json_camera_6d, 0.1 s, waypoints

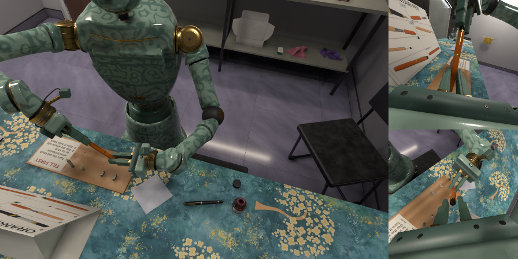R -343 32 724, 55 55 62, 60 26 -76, 22. L -277 100 797, -99 -4 11, 10 -77 63, 13. Base. Camera 1563, 3 -61 -79
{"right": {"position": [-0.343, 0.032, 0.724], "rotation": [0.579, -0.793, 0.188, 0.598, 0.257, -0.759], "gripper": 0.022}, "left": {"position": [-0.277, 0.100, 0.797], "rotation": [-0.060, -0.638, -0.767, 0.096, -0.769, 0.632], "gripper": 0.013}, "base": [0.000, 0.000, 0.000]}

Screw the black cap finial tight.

{"right": {"position": [-0.343, 0.032, 0.725], "rotation": [0.405, -0.834, 0.376, 0.730, 0.047, -0.681], "gripper": 0.022}, "left": {"position": [-0.278, 0.100, 0.797], "rotation": [-0.064, -0.640, -0.766, 0.094, -0.768, 0.634], "gripper": 0.001}, "base": [0.000, 0.000, 0.000]}
